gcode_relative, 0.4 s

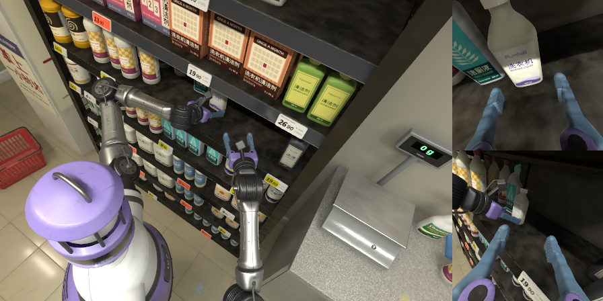R 443 300 1296, 10 98 -17, 99 -10 0, 66. L 394 522 1220, 62 62 -47, 71 -71 0, 92. Camera 205 -209 1997, 22 54 -81, 97 -20 13

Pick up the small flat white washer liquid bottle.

T2 G91 G1 X3.6 Y4.0 Z-2.5 A1.7 B-1.6 C0.0 S92.0
